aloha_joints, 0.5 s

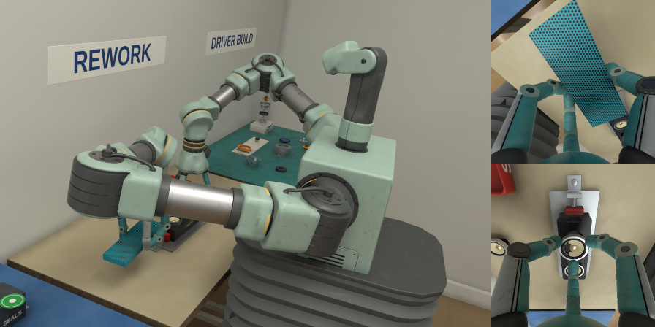R joints -63 144 53 115 -98 75 83, 448 -187 86, 0 0 -100, -82 57 0, 39, tips 0 -27 147, 25 14 146, -24 14 147. L joints 99 31 -98 119 -118 99 52, 428 105 94, 5 0 -100, 100 -8 5, 38, tips 0 56 146, 6 -11 141, -7 -11 141. Torso joints 292. Base. Camera -15 986 689, 24 -90 -35, -94 -30 14
[1.727, 0.544, -1.718, 2.069, -2.068, 1.734, 0.907, 0.27, 0.000, 0.056, 0.146, 0.006, -0.011, 0.141, -0.007, -0.011, 0.141, -1.091, 2.521, 0.921, 2.002, -1.707, 1.301, 1.441, 0.27, 0.000, -0.027, 0.147, 0.025, 0.014, 0.146, -0.024, 0.014, 0.147, 0.292, 0.000, 0.000, 0.000]

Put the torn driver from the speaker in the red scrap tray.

[1.727, 0.545, -1.718, 2.069, -2.068, 1.734, 0.906, 0.16, 0.000, 0.010, 0.132, 0.005, 0.016, 0.132, -0.007, 0.015, 0.132, -1.063, 2.415, 0.833, 1.671, -1.614, 1.338, 0.962, 0.17, 0.000, -0.020, 0.145, 0.017, 0.010, 0.144, -0.015, 0.008, 0.144, 0.292, 0.000, 0.000, 0.000]
